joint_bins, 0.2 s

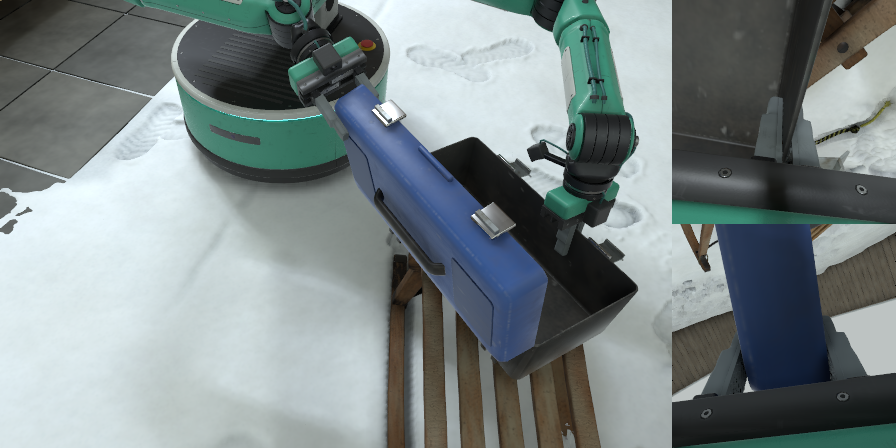R joints 99 -17 -94 78 34 -40 -92, 554 418 555, 54 77 -34, -75 62 24, 55. L joints 30 87 -32 76 84 -79 39, 487 766 348, 12 9 -99, -77 64 -4, 4. Torso joints 40. Camera 1179 626 1076, -61 -24 -75, -37 93 1

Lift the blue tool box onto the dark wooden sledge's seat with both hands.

124 122 128 124 117 114 139 104 146 105 134 106 108 114 105 0 128
